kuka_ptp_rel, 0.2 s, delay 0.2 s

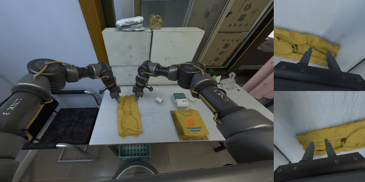R joints 86 8 -101 64 -66 8 56, 611 -45 77, 1 23 -97, -100 -4 -2, 34. L joints 93 10 -116 69 -57 18 66, 611 93 78, -2 -20 -98, 100 4 -3, 47. Torso joints 701. Base. Camera 131 -8 649, 70 -7 -71, -9 -100 0

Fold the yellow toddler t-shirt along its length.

R: PTP_REL {A1 0.02, A2 -4.89, A3 -3.85, A4 -12.86, A5 0.71, A6 8.20, A7 -5.58}
R: GRIP(40.5)
L: PTP_REL {A1 -0.59, A2 -2.68, A3 -1.76, A4 -7.41, A5 0.28, A6 4.28, A7 -2.70}
L: GRIP(40.6)
